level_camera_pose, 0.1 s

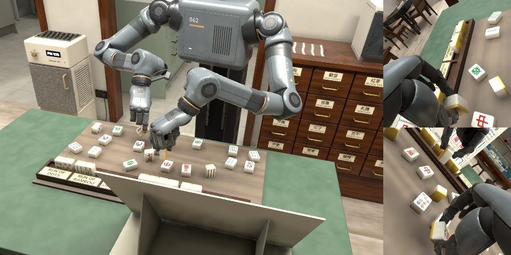R -138 600 948, -7 100 -5, 3 -5 -100, 13, tips 16 26 123, 25 64 125, 6 45 64, -14 42 56. L -55 565 779, -3 100 0, 90 3 43, 6, tips 16 -31 123, 25 -63 124, 6 -45 63, -14 -43 57. Base. Camera 675, 3 53 85, 100 -5 0
R465650487493600495503495400013t500500500i500500500m500500500r500500500 L486641445497600500590503543006t500500500i500500500m500500500r500500500 B500500500

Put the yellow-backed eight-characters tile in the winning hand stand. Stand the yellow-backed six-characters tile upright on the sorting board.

R461650483508600499503498400000t502513497i499487496 L482641441497600499583503556000t503489497i499510497
